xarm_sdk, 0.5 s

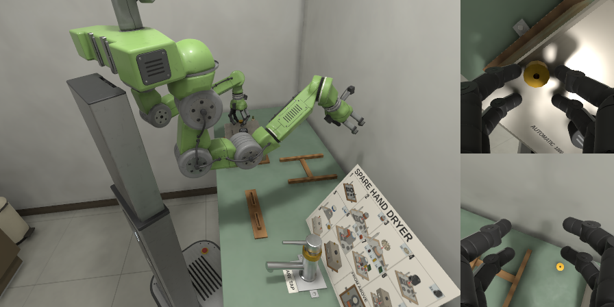R 626 -368 318, 68 -14 -71, -21 -98 0, 54, tips 18 -35 147, 18 35 146, -18 35 146, -18 -35 147. L 581 227 127, 0 0 -100, 27 -96 0, 34, tips 18 25 147, 18 -25 147, -18 -25 146, -18 25 146. Base. Camera -230 -743 807, 49 65 -58, 76 -64 -8
right.set_servo_cartesian([625.6, -368.1, 317.9, -180.0, -44.4, -12.0])
right.set_gripper_position(365)
right.move_thumb(18.0, -34.8, 146.7)
right.move_index(18.4, 35.4, 146.2)
right.move_middle(-18.4, 35.3, 146.3)
right.move_ring(-18.4, -35.0, 146.6)
left.set_servo_cartesian([580.8, 227.2, 126.9, -179.9, 0.1, 15.7])
left.set_gripper_position(228)
left.move_thumb(18.4, 25.1, 147.0)
left.move_index(18.4, -24.8, 146.6)
left.move_middle(-18.4, -25.4, 146.5)
left.move_ring(-18.4, 25.2, 146.3)
base.move(0.0, 0.0, 0.0)

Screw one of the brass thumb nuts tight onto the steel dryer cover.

right.set_servo_cartesian([625.5, -368.0, 318.0, -180.0, -44.4, -12.0])
right.move_thumb(18.0, -35.4, 146.8)
right.move_index(18.4, 35.9, 146.2)
right.move_middle(-18.4, 35.8, 146.3)
right.move_ring(-18.4, -34.9, 146.6)
left.set_servo_cartesian([580.0, 227.5, 122.9, -180.0, 0.2, 15.4])
left.set_gripper_position(213)
left.move_thumb(18.4, 23.1, 146.1)
left.move_index(18.4, -22.2, 146.6)
left.move_middle(-18.4, -22.7, 146.4)
left.move_ring(-18.4, 23.4, 146.2)
base.move(-0.2, -0.1, 0.0)
